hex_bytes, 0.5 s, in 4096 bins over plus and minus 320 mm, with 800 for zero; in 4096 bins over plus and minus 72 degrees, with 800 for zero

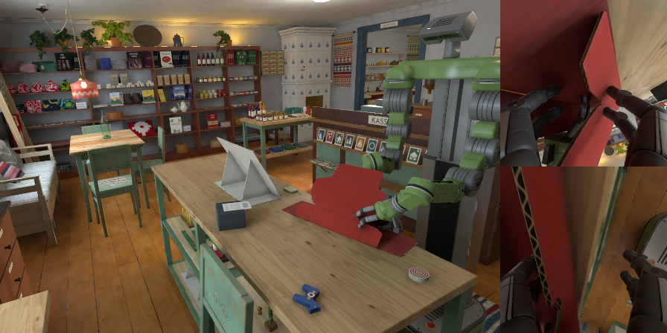R 423 617 1198, -27 94 -23, 72 35 60, 119, tips 18 -67 147, 18 67 147, -18 68 147, -18 -67 147. L 417 561 1062, -38 72 58, -93 -31 -22, 65, tips 18 41 143, 18 -41 143, -18 -40 143, -18 38 142. Base. Camera 607, -1 29 96, 100 5 0

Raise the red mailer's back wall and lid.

8008008008008008002DC8008008008008008008008008008008008007FC7F780B80182581D7AD800800800800800800800800800800809800800800800
